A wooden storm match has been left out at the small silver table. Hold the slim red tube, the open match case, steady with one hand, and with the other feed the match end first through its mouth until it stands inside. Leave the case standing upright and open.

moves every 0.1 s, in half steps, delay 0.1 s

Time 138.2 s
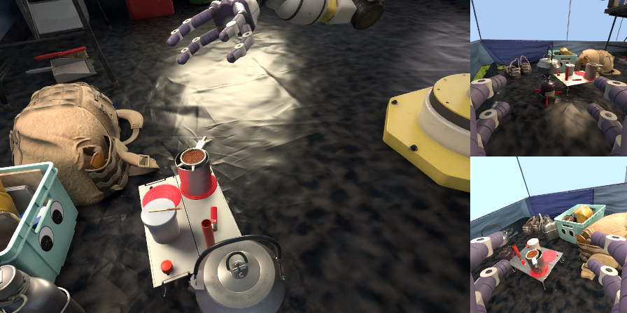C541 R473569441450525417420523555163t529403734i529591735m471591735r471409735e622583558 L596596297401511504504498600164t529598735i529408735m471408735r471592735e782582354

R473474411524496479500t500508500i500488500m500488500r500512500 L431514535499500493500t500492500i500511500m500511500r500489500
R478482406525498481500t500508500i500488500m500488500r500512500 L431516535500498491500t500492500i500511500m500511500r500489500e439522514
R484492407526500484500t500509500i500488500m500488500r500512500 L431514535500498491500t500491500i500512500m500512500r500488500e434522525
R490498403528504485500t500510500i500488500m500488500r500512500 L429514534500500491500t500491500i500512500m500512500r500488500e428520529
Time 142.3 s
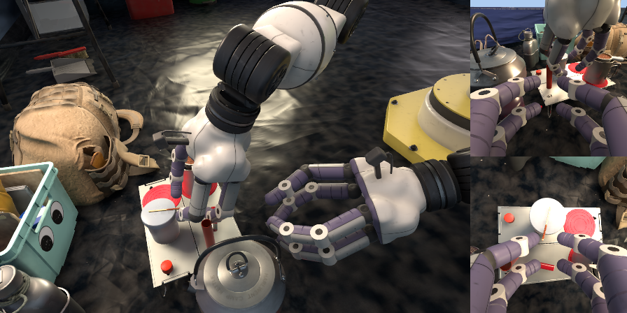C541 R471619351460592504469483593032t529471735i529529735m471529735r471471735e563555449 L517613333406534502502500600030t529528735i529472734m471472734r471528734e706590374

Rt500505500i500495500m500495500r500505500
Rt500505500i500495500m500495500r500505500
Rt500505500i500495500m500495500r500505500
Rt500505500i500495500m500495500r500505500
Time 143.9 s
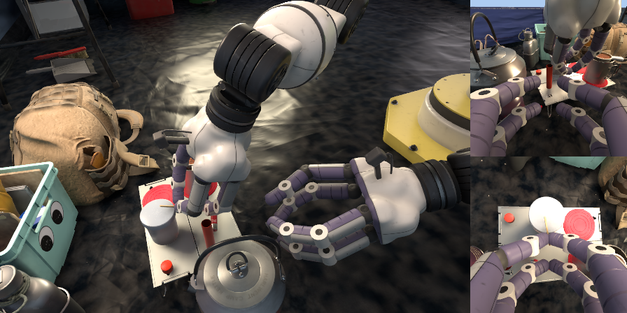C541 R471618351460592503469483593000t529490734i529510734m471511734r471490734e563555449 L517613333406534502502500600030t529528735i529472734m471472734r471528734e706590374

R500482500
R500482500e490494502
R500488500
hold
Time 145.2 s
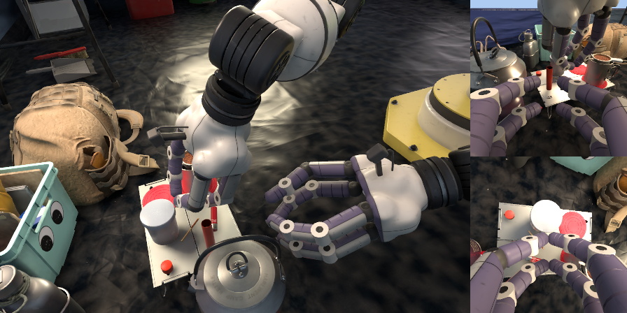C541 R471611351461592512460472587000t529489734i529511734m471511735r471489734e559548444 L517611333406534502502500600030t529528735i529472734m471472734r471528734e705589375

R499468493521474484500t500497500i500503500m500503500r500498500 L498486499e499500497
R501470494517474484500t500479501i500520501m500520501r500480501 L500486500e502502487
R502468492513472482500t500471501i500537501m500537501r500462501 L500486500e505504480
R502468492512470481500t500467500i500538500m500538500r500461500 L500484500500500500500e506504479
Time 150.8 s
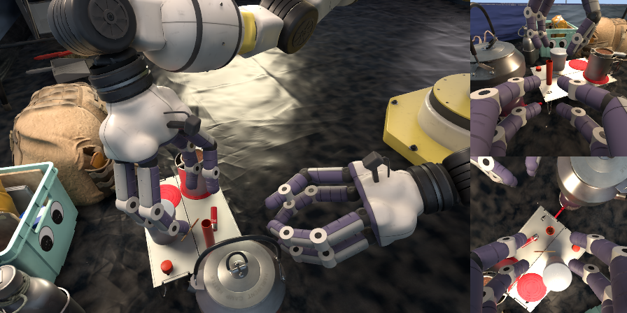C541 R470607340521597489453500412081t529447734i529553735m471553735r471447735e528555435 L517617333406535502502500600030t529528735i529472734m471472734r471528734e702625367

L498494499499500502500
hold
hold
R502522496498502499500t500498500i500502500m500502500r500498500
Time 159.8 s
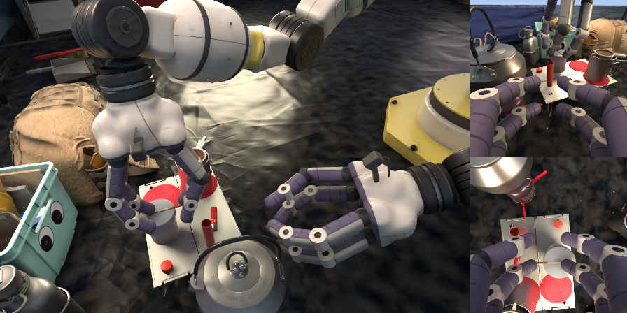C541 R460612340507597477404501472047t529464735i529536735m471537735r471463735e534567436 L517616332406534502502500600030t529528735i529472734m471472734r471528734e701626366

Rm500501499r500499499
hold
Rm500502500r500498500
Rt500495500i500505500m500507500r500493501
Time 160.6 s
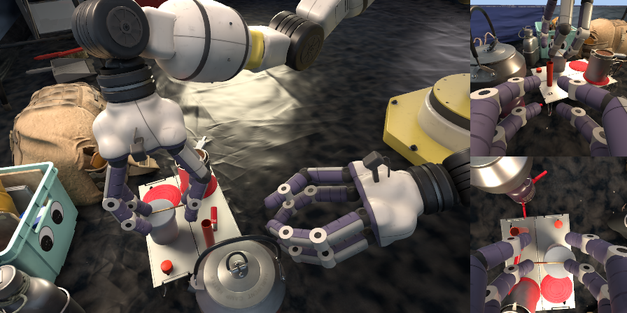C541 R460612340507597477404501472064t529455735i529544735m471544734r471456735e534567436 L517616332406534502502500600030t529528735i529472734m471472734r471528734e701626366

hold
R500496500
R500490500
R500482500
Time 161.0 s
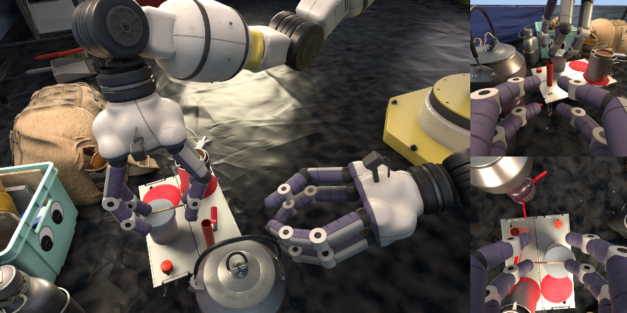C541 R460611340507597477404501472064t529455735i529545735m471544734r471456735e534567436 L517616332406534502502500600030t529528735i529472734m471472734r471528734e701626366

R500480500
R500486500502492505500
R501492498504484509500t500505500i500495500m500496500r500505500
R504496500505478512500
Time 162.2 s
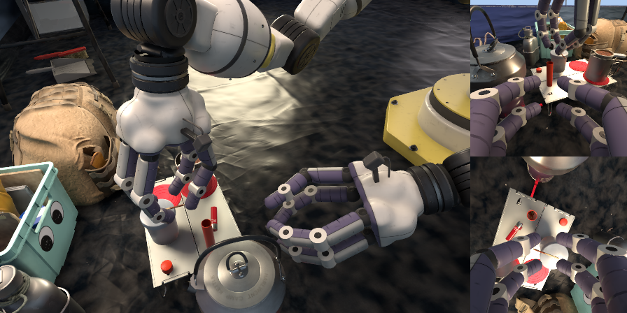C541 R463607343487598487431481430025t529475735i529525735m471526735r471475735e534571443 L517616332406534502502500600030t529528735i529472734m471472734r471528734e701626366

R518504513509470518500t500504500m500495500
R520508514509470518500t500503499i500496499m500498499r500505499
R519508512509470518500t500502500i500499500m500498500r500502500
R518508513509470518500t500501500
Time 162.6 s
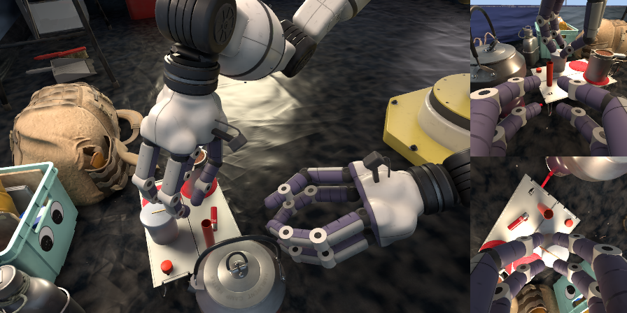C541 R467608345475596488453477415014t529480734i529519734m471520734r471480734e534577450 L517616332406534502502500600030t529528735i529472734m471472734r471528734e701626366

R518506513508470520500
R518508513508472520500
R518508513508472520500
R515506510508472520500
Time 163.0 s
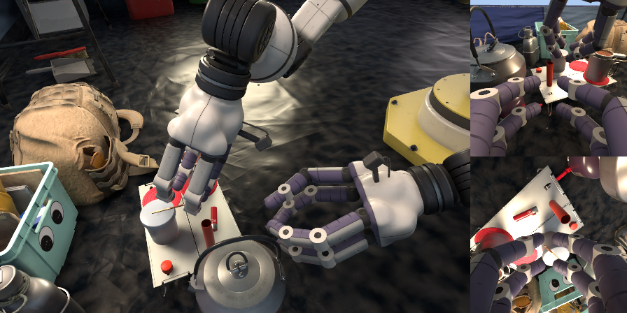C541 R470609348462591487476477406013t529480735i529519734m471520734r471480735e533582460 L517616332406534502502500600030t529528735i529472734m471472734r471528734e701626366

R513506509510472521500e487506545
R512508508510474521500e485502544
R509506509510474521500e487502543
R508506506510474521500
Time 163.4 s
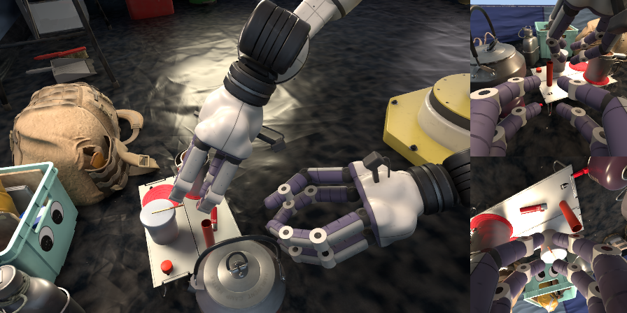C541 R472610350449585485500482402013t529480735i529519734m471520734r471480735e531584470 L517616332406534502502500600030t529528735i529472734m471472734r471528734e701626366

R505506503512474521500
R504508502512474521500
R502506501512476520500
R500508500512480517500
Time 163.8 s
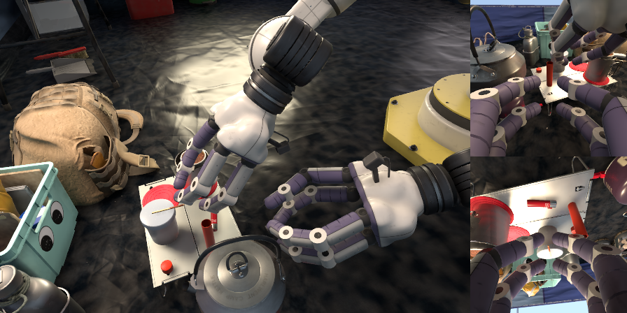C541 R473611351439577481521493403013t529480735i529519734m471520734r471480735e529584478 L517616332406534502502500600030t529528735i529472734m471472734r471528734e701626366

R500510500509486513500
R498506499504492509500
R500502500
hold
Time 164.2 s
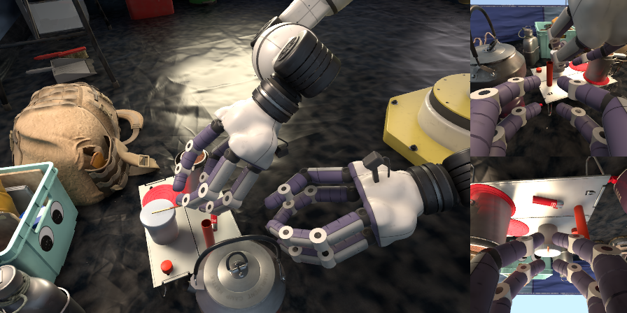C541 R473612350433572479531501405013t529480735i529519734m471520734r471480735e527583481 L517616332406534502502500600030t529528735i529472734m471472734r471528734e701626366

hold
R498518499
R496534498
R496542498
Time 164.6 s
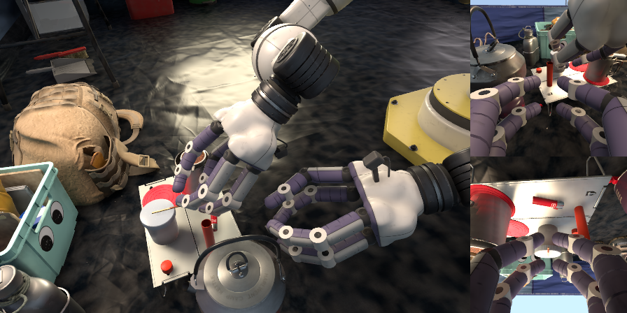C541 R472615350434572479530501405013t529480735i529519734m471520734r471480735e528584482 L517616332406534502502500600030t529528735i529472734m471472734r471528734e701626366

R498536499
R498528499
R496522498
hold
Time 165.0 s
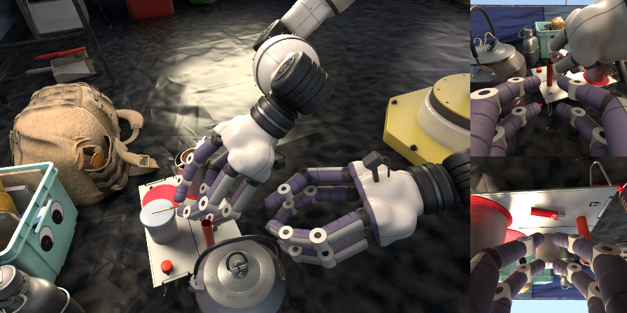C541 R471622350434572480530501405013t529480735i529519734m471520734r471480735e530586482 L517616332406534502502500600030t529528735i529472734m471472734r471528734e701626366

R500504500
hold
hold
R499500502
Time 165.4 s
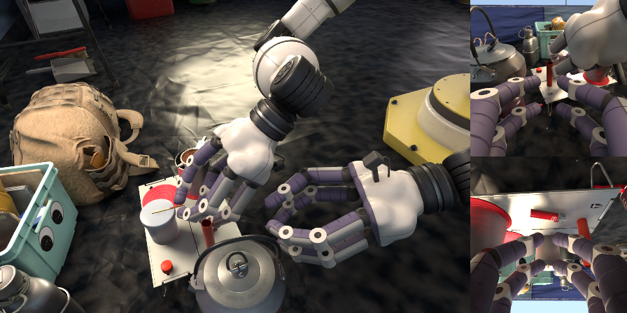C541 R471623350434572479530501405013t529480735i529519734m471520734r471480735e530586483 L517616332406534502502500600030t529528735i529472734m471472734r471528734e701626366

R498500504t500505500i500495500m500495500r500506500
hold
Rt500505500i500495500m500495500r500506500
Rt500505500i500495500m500495500r500506500
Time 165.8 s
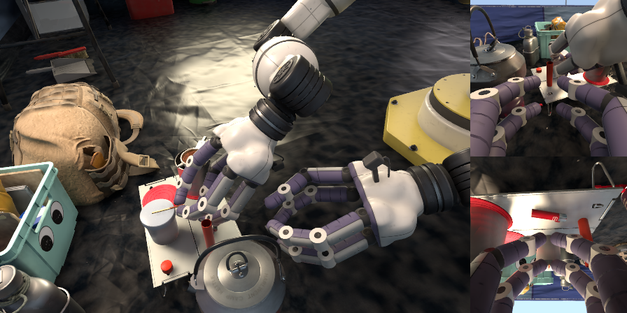C541 R471623350434572479530501405005t529485735i529515735m471516734r471485735e530586483 L517616332406534502502500600030t529528735i529472734m471472734r471528734e701626366

Rt500505500i500495500m500495500r500505500
Rt500504500i500495500m500495500
Rt500501499i500497498m500496498r500505497
R500496500i500497498
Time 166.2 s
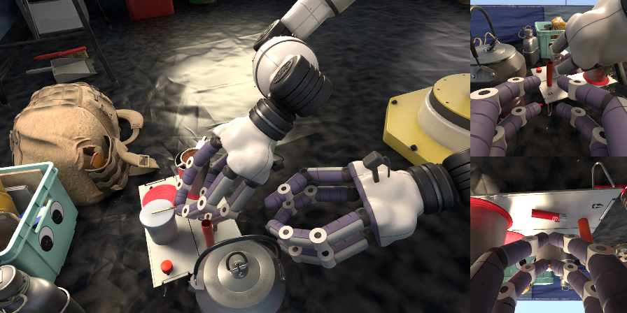C541 R471623350434572479530501405000t529489735i529512735m471513736r471488736e530586483 L517616332406534502502500600030t529528735i529472734m471472734r471528734e701626366

R500490500
R500484500t500502499
R502484501
R502484501
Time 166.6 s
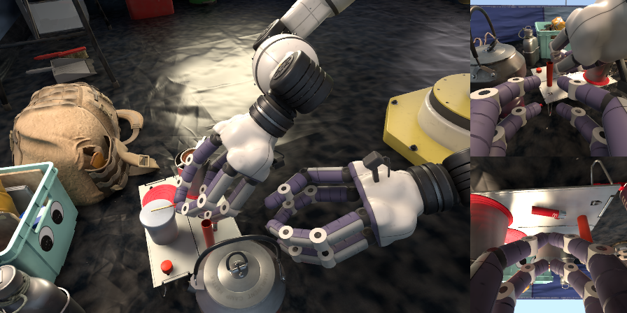C541 R471620350434572479531500405000t529488734i529511734m471514735r471489734e530586483 L517616332406534502502500600030t529528735i529472734m471472734r471528734e701626366

R500484500
hold
hold
hold
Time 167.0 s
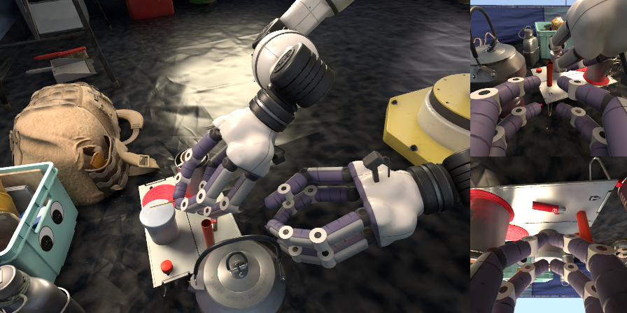C541 R471618350434572479530501405000t529488734i529511734m471514735r471489734e529585483 L517616332406534502502500600030t529528735i529472734m471472734r471528734e701626366

hold
R502490501497498492500
R503480504494498481500
R503472508493500474500
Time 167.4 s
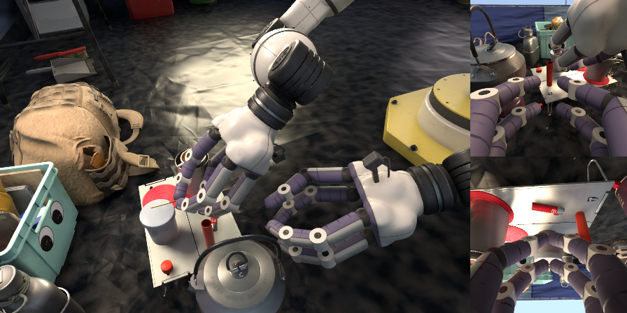C541 R472617350437574478531498405000t529488734i529511734m471514735r471489734e529585483 L517616333406534502502500600030t529528735i529472734m471472734r471528734e701626366

R506472510493502470500
R508472511493506465500e487484491
R512470508494510463500
R512468504496512464500
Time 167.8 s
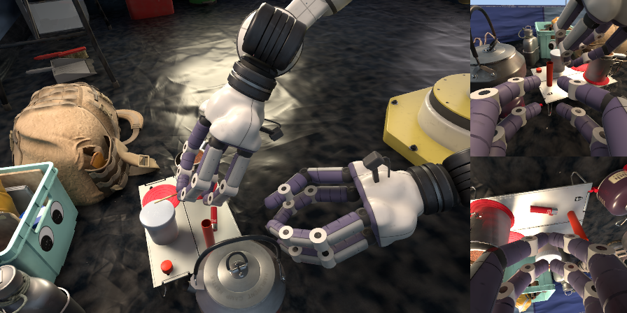C541 R474611352454585475527486405000t529488734i529511734m471514735r471489734e527583483 L517616332406534502502500600030t529528735i529472734m471472734r471528734e701626366

R513470497496512467500
R509480496499508479500 Le509504469
R504494497502504492500 Le517506439
Le518506424
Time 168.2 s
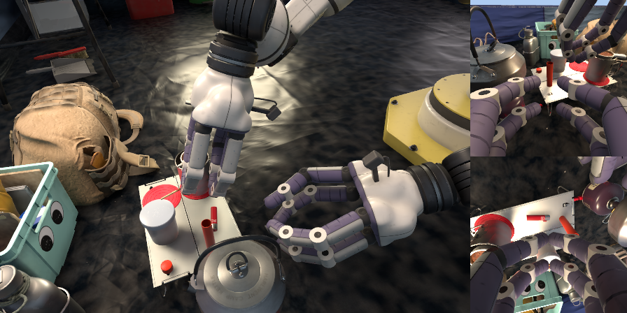C541 R477607352470592475517479404000t529488734i529511734m471514735r471489734e526580477 L517616332406534501502500600030t529528735i529472734m471472734r471528734e702626364

R500500500 Le517504421
Le515502420
Le514500418
R500500500 Le513496417
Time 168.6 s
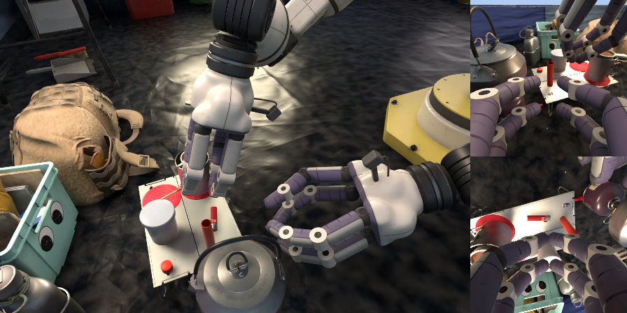C541 R477607352470592476517480403000t529488734i529511734m471514735r471489734e526580477 L517615333406534501501500600030t529528735i529472734m471472734r471528734e705627350

Le511494420
Le508490421
Le508488421
Le505486422
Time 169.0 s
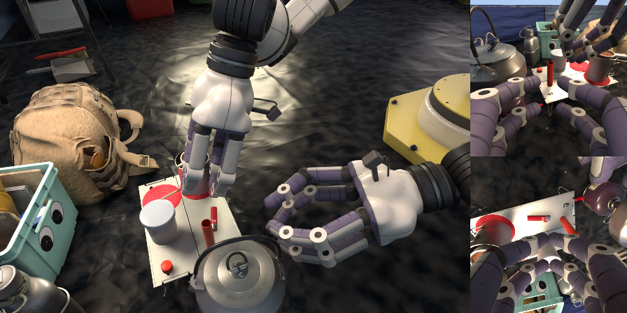C541 R477607352469592476517480403000t529488734i529511734m471514735r471489734e526580477 L517616332406534501501500600030t529528735i529472734m471472734r471528734e707626335

Le504484421
Le502482425
Le499480426
Le499478426
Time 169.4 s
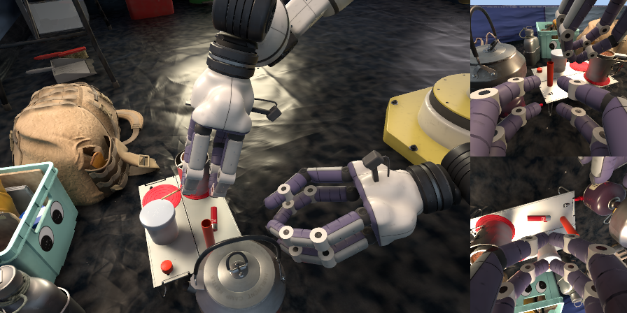C541 R477607352469592476517480403000t529488734i529511734m471514735r471489734e526580477 L517615332406534501501500600030t529528735i529472734m471472734r471528734e708623321

Le497476427
Le496472428
Le493470429
Le492470431
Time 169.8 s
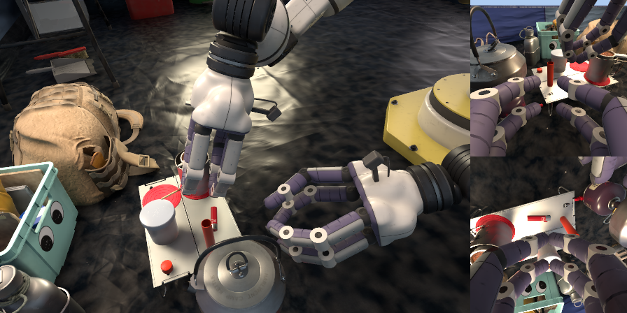C541 R477607352469592476517480403000t529488734i529511734m471514735r471489734e526580477 L517616332406534501501500600030t529528735i529472734m471472734r471528734e707619307

Le491468433
Le489466436
Le488464436
R502494496499504493500 L497502501501500498500e486472453
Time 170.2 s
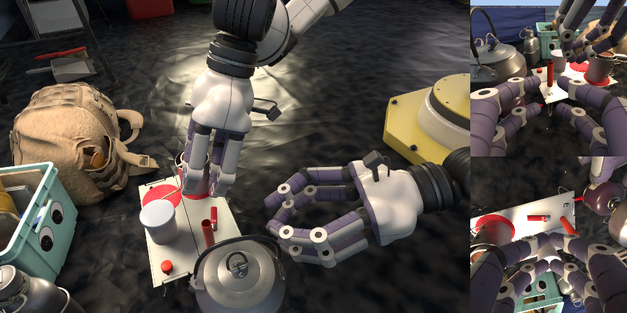C541 R477607352469592476517480403000t529488734i529511734m471514735r471489734e526580477 L517615332406534501501500600030t529528735i529472734m471472734r471528734e705613295

R506484492498510481500 L494504504501498498500
R509468487496516471500 L490502506502494496500
R509466482497520470500 L487504507503490495500
R509468478498520468500 L484504510501488494500
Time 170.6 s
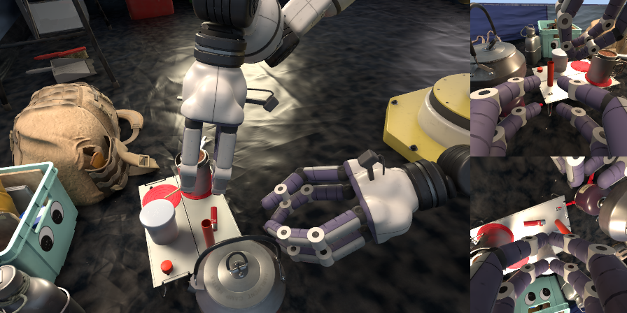C541 R479602350482595476505476403000t529488734i529511734m471514735r471489734e526578471 L515616333407536498498499600030t529528735i529472734m471472734r471528734e702611292

R508470475499520470500e486462457 L483504512501486494500
R505468473496522471500e474452471 L479504514501484494500
R505468473496522473500e475452478 L479506514501484494500
R503470472496522471500e479456480 L479508516501482494500
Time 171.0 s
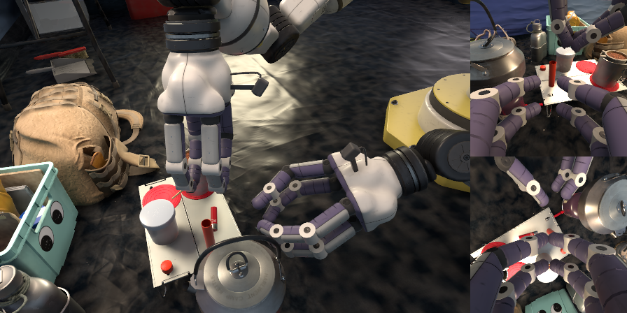C541 R482596344500597476484476404000t529488734i529511734m471514735r471489734e523571462 L511618335409540489488499599030t529528735i529472734m471472734r471528734e696614302

R503472472496524473500e479460485 L479506516503482495500
R500476473496524473500e479464492 L477508515502480492500
R499476475493524474500e483468498 L476506512502480492500
R498478477493526474500e489476499 L477502515502482492500
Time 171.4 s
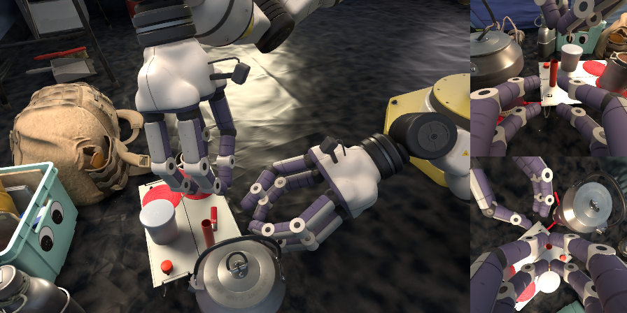C541 R483590338515595473463480409000t529488734i529511734m471514735r471489734e519561457 L507620338413545479475498597030t529528735i529472734m471472734r471528734e687618316

R498480477492526476500 L476504517502482492500
R497486479492526476500 L476508517502482492500
R496490480492528476500 L475508514501480494500e451494558
R497490483492528476500 L475506514501482494500
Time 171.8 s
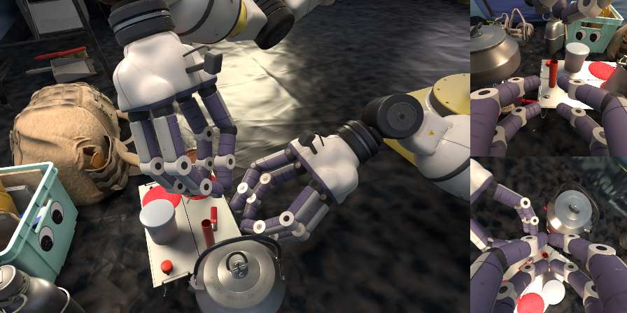C541 R483586333527590465442486420000t529488734i529511734m471514735r471489734e518557455 L502621340419550468462498593030t529528735i529472734m471472734r471528734e677618329

R499494484491526478500 L477506515501482494500
R499498488493526479500 L478506513503484495500
R499502493493526479500 L481504511503486495500
R497502496492526480500 L484504510501488494500e461484529
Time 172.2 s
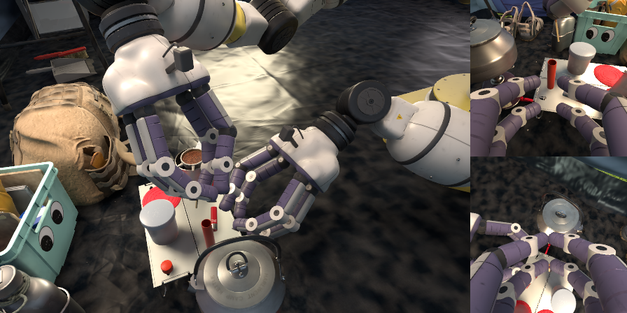C541 R483584329535582455426494433000t529488734i529511734m471514735r471489734e520561454 L497623342426554459451498587030t529528735i529472734m471472734r471528734e667615340

R498504499493522483500 L486504511500488496500e462482514
R500504500495516488500 L489504508502492496500e470484503
R500502500496508494500 L494502504501496498500
hold
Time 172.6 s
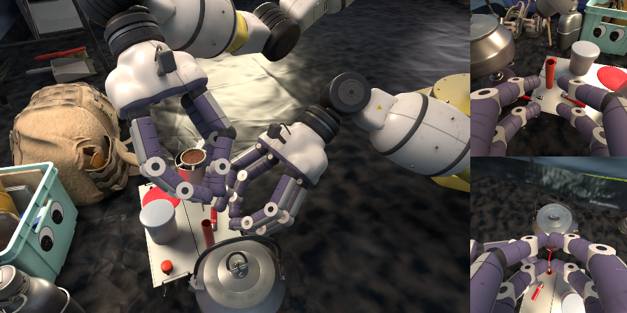C541 R483585329536576446416501445000t529488734i529511734m471514735r471489734e523567456 L495624344431556454445500583030t529528735i529472734m471472734r471528734e659612344

hold
hold
R500510500 L485506490
R500520500498500499500 L471512481
R500526500 L464514478
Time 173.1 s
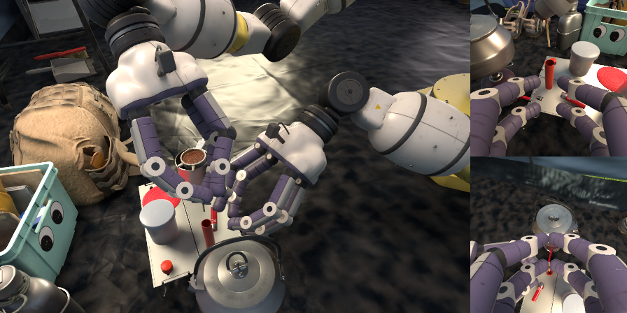C541 R483586329536576446416501445000t529488734i529511734m471514735r471489734e524568457 L492624342431556454444500583030t529528735i529472734m471472734r471528734e657610344

R499522502498500499500 L466510478e478486487
R499516502 L470502480
R499514502 L479502485
L488502492
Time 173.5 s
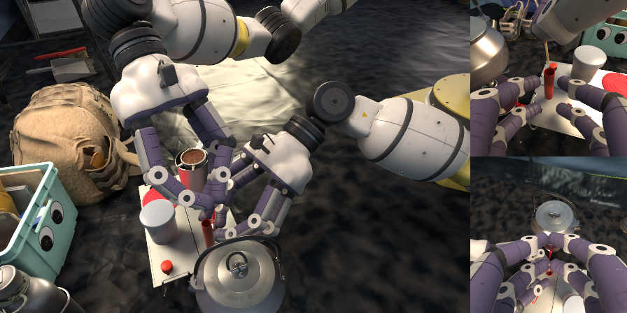C541 R483590329537575445416501445000t529488734i529511734m471514735r471489734e524570458 L486626338431556454444500583030t529528735i529472734m471472734r471528734e653608343

R500502500
hold
Lt500495500i500505500m500505500r500495500
Lr500490500
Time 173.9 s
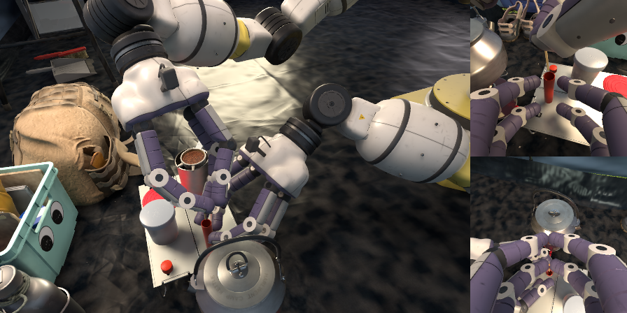C541 R483591329537575445416501445000t529488734i529511734m471514735r471489734e525570458 L485626337431556454445500583030t529528735i529472734m471472734r471528734e652607342

Lt500495500r500495500
Lt500495500i500505500m500505500r500495500
Lt500495500r500497500
Lt500499500i500501500m500501500r500499500
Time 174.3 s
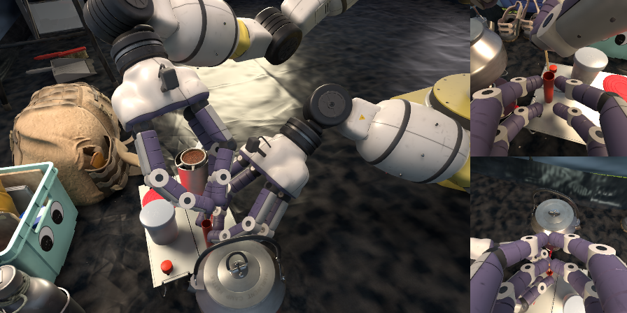C541 R483591329537575445416501445000t529488734i529511734m471514735r471489734e525570458 L485627337431556454445500583019t529522735i529477734m471478734r471521734e653607342

Lt500497498i500505497m500503498r500496498
Lt500496498i500507497m500504498r500495498
R500500500498500499500 Lt500494498i500508497m500505498r500494498
Li500507498
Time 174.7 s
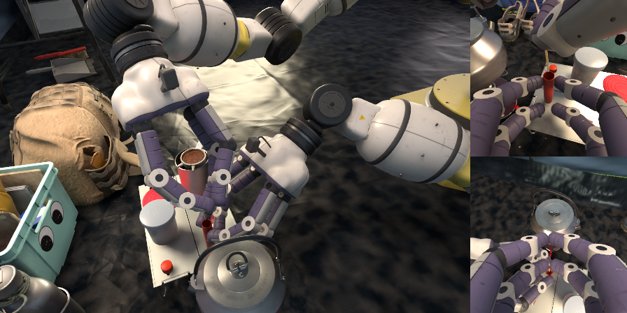C541 R483591329537575445416501445000t529488734i529511734m471514735r471489734e525570458 L485627337431556454445500583017t529521735i529478734m471482733r471517733e653608342

hold
hold
R502514501
R501528503
